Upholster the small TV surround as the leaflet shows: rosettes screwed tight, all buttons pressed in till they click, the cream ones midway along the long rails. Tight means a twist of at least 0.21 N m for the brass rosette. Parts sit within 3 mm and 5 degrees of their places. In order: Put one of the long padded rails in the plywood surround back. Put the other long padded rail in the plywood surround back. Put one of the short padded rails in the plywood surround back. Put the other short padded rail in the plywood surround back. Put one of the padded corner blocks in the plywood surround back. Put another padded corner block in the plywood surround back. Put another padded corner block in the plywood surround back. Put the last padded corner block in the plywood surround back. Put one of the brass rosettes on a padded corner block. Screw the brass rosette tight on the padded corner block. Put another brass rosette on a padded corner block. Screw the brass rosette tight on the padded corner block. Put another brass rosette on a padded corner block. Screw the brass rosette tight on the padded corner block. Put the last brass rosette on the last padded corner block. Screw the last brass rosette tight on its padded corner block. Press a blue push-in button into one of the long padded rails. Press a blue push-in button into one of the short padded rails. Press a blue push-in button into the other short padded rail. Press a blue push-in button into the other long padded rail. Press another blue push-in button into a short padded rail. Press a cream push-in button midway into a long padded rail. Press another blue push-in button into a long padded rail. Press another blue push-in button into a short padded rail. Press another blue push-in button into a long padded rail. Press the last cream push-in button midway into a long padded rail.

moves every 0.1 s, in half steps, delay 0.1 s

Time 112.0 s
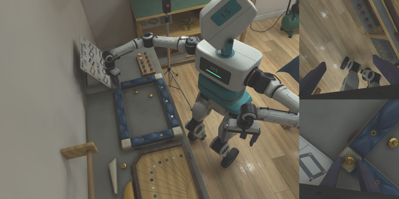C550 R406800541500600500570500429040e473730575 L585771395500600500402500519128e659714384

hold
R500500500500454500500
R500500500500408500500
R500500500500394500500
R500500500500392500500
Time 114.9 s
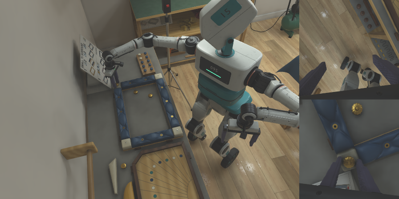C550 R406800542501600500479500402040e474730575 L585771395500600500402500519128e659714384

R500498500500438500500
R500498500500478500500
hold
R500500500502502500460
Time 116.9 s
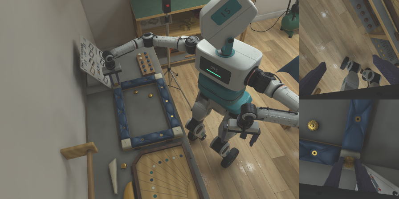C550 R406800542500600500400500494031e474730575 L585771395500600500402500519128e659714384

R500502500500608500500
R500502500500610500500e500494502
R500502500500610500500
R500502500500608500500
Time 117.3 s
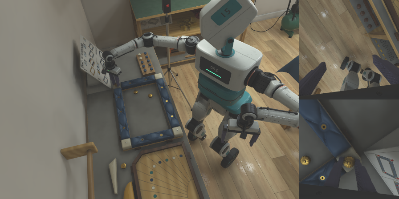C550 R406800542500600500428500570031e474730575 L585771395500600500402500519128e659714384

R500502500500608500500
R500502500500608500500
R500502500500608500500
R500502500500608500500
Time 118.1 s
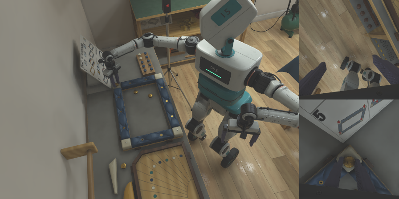C550 R406800541500600501575500566031e474731575 L585771395500600500402500519128e659714384

R500502500498608500500
R500502500498608500500e500496502
R500502500500608500500
R500502500500608500500
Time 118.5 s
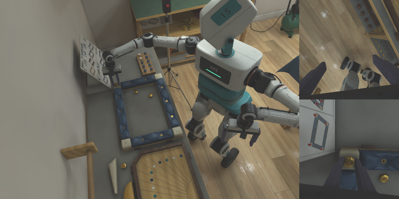C550 R406800541500600500600500490031e474730575 L585771395500600500402500519128e659714384

R500502500500608500500
R500502500500602500510
R500502500500564500509
hold
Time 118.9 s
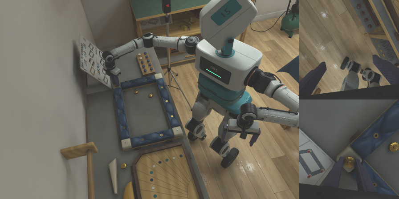C550 R406800541500600500571500430031e474731575 L585771395500600500402500519128e659714384

hold
hold
R500498500498500500500
hold
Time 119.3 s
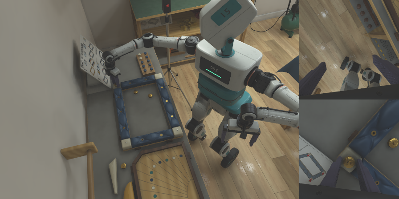C550 R407800541500600500570500429040e474731575 L585771395500600500402500519128e659714384

R500500500500500500500
hold
hold
hold
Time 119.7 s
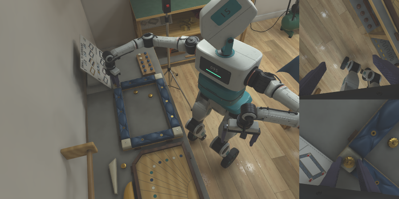C550 R407800541500600500570500429040e474731575 L585771395500600500402500519128e659714384

R500500500500456500500
R500500500500412500500
R500500500500398500500
R500500500500398500500
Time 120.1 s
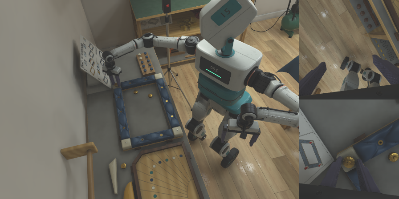C550 R407800541500600500596500473040e474731575 L585771395500600500402500519128e659714384

R500500500500398500500
R500500500500398502500
R500500500500398502500
R500498500500398500500e502492502
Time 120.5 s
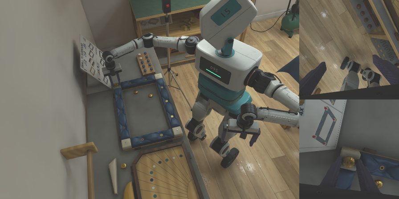C550 R407800542500600500587500549040e474731575 L585771395500600500402500519128e659714384

R498500500500398500500
R498500500500398500500
R500500500500396502500
R500500500500396502500
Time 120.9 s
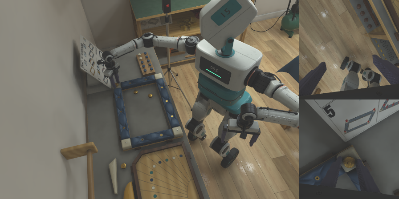C550 R406800541500600500537500593040e474730575 L585771395500600500402500519128e659714384

R500500500500398500500
R500500500500398500500
R500500500500398500500
R500500500500398500500
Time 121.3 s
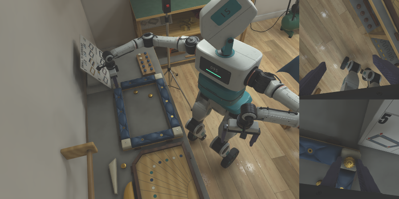C550 R406800541500600500451500587040e474730575 L585771395500600500402500519128e659714384

R500500500500398500500
R500500500500404502500
R500500500500440502500
R500500500500480500500
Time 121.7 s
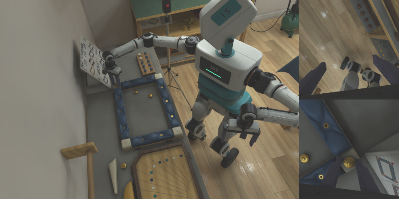C550 R406800541499600500408499540040e474730576 L585771395500600500402500519128e659714384

hold
R500500500500502500460
R500500500
R500500500500500500500
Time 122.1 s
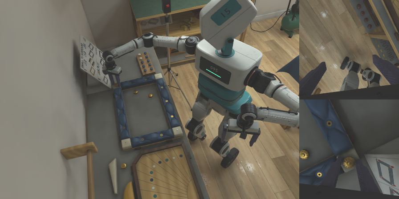C550 R406800541499600500408500540038e474730575 L585771395500600500402500519128e659714384

hold
hold
hold
R500500500500508500500
R500500500500544500500
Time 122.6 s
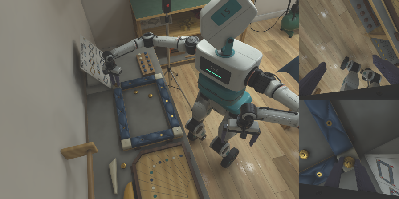C550 R406800541499600500409499542030e474730575 L585771395500600500402500519128e659714384

R500500500500582498500
R500500500500598498500e500492498
R500500500498602500500
R500500500498602500500
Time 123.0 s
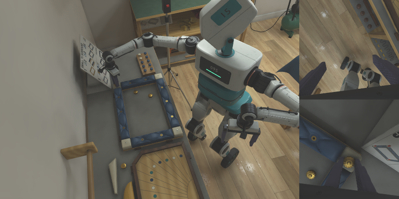C550 R406800542500600500456499590030e474729575 L585771395500600500402500519128e659714384

R500500500498602500500
R500500500498602500500
R500500500498602500500
R500500500498602500500
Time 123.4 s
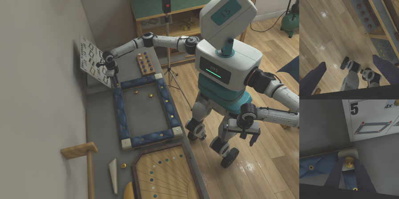C550 R406800542500600501532499595030e474730575 L585771395500600500402500519128e659714384

R500500498498602500500
R500500498498602500500
R500500498498602500500
R500500500500602500500
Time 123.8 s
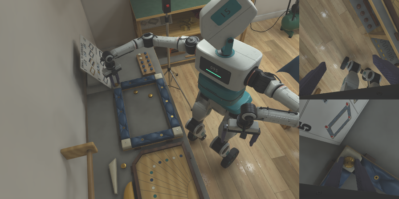C550 R406800542500600500589500545030e474730575 L585771395500600500402500519128e659714384

R500500500500602500500
R500500500500602500500
R500500500500604500500
R500500500500606500500
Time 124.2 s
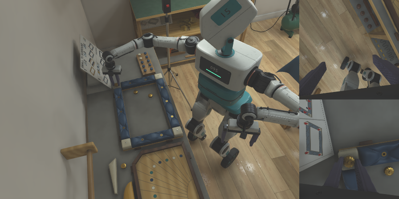C550 R406800541500600500596500470032e474731575 L585771395500600500402500519128e659714384

R500502500500598500500
R500502500500562500500
hold
hold
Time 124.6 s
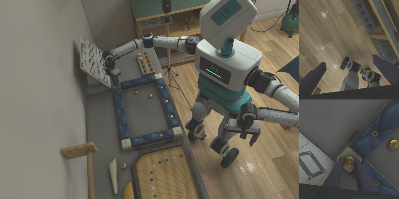C550 R406800541500600500573500431030e474731575 L585771395500600500402500519128e659714384

R502500500
hold
hold
R502500500500502500514
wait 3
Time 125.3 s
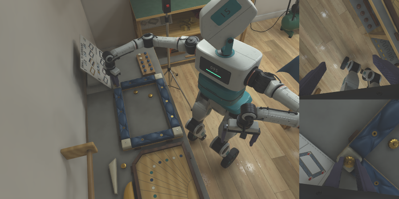C550 R407800541500600500572500431040e474731575 L585771395500600500402500519128e659714384

hold
hold
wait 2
R500472500
R504446498500496500500
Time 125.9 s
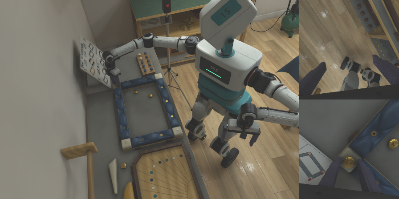C550 R407799541500600500572500430044e474731575 L585771395500600500402500519128e659714384

R528454490500476500500e510478524
R558478482500454500503
R576492478500440498500
R584498474500434498500
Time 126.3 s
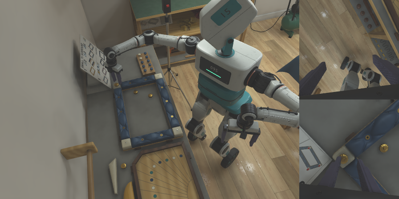C550 R415791539499600500586501449046e477727583 L585771395500600500402500519128e659714384

R586502472500430498500
R584502472500432498500
R570504476500444498500
R554510482498456498500
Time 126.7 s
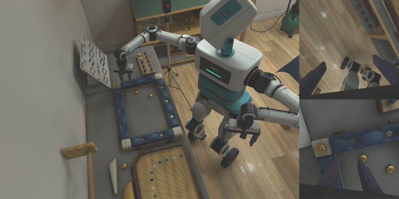C550 R433791533499600501600501497047e482726590 L585771395500600500402500519128e659714384

R542532486498466498500
R534552490500474498500
R518560494500486498500
R506554498
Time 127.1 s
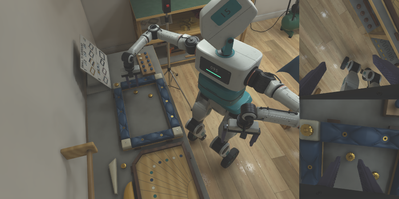C550 R442799530500600501598500521047e484727592 L585771395500600500402500519128e659714384

R500532500
hold
hold
hold
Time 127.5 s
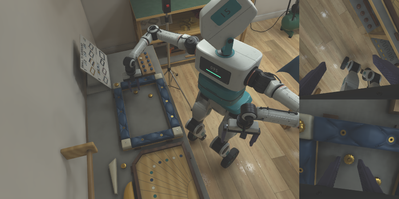C550 R442805530500600500598500521047e483728591 L585771395500600500402500519128e659714384

R500514500
R500528500
R500530500
R500524500
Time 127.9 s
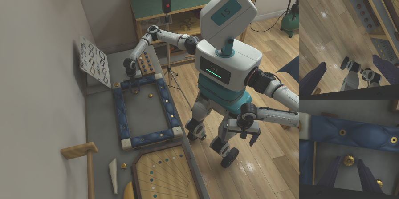C550 R442810530500600500598499521047e483728591 L585771395500600500402500519128e659714384

R500514500
hold
hold
R500500500500498502460
R500500500500498502460
